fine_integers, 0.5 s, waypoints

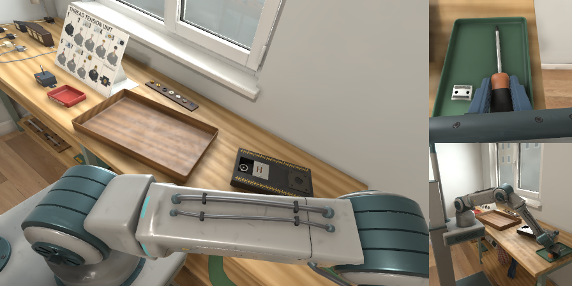R 538 -488 23, 69 7 -72, 10 -100 0, 27. Base. Camera 3 -196 662, 66 29 -69, 55 -81 18
53756,-48815,2270,-28723,-1428,-11680,2701,0,0,0

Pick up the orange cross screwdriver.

53787,-47338,7750,-29531,-3148,-10512,25,8,0,4
